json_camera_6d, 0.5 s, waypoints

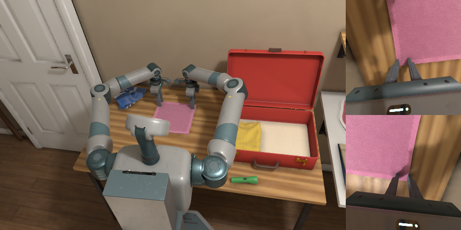R 126 -62 1819, 12 69 72, 23 -72 65, 30. L -80 -80 1868, 12 69 72, -23 72 -65, 30. Base. Camera 2050, -11 -69 -72
{"right": {"position": [0.126, -0.062, 1.819], "rotation": [-0.967, -0.088, 0.240, 0.228, -0.722, 0.654], "gripper": 0.030}, "left": {"position": [-0.080, -0.080, 1.868], "rotation": [0.967, 0.085, -0.240, -0.226, 0.723, -0.653], "gripper": 0.030}, "base": [0.000, 0.000, 0.000]}

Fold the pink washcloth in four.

{"right": {"position": [0.126, -0.059, 1.821], "rotation": [-0.967, -0.088, 0.240, 0.228, -0.720, 0.655], "gripper": 0.025}, "left": {"position": [-0.080, -0.077, 1.871], "rotation": [0.967, 0.087, -0.239, -0.227, 0.719, -0.656], "gripper": 0.025}, "base": [0.000, 0.000, 0.000]}
